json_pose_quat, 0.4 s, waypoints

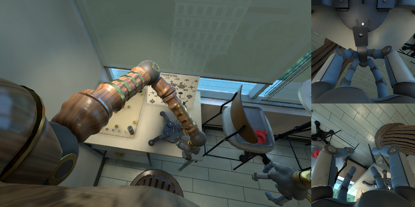R 304 -499 1133, 0 0 -100, 0 100 0, 80, tips 0 -50 179, 50 0 179, 0 50 179, -50 0 179. L 399 -103 951, 7 6 -100, 100 -5 7, 30, tips 0 26 177, 23 -7 177, 5 -23 177, -24 6 176. Base. Camera 103 17 1902, 52 17 -84, 31 -95 0
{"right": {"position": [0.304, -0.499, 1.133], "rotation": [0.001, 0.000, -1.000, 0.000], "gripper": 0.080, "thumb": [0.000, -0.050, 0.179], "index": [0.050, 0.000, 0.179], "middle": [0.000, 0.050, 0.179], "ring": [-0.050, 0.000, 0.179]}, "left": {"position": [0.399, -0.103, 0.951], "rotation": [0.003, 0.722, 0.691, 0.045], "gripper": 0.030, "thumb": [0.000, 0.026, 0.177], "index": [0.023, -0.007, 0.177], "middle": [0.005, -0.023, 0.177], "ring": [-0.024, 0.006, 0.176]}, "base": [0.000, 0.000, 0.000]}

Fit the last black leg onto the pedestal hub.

{"right": {"position": [0.304, -0.500, 1.133], "rotation": [0.000, 0.000, -1.000, -0.001], "gripper": 0.079}, "left": {"position": [0.405, -0.099, 0.952], "rotation": [0.006, 0.728, 0.685, 0.043], "gripper": 0.015, "thumb": [0.003, 0.006, 0.166], "index": [-0.002, 0.014, 0.160], "middle": [-0.015, 0.001, 0.161], "ring": [-0.001, -0.015, 0.162]}}
